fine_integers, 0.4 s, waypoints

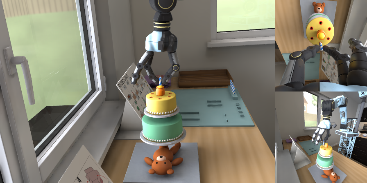R 712 518 1102, 8 4 -100, 93 36 8, 7, tips 0 -17 175, 30 95 177, 0 14 178, -30 94 176. Camera 235 1447 1398, 51 -81 -31, -86 -51 -9
71201,51806,110185,17518,25545,1120,715,0,-1660,17535,3034,9459,17653,0,1385,17751,-3034,9403,17596

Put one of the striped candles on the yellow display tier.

71112,51835,108839,17512,25538,1153,0,0,-1046,17307,3034,9450,17660,0,416,17342,-3034,9408,17590
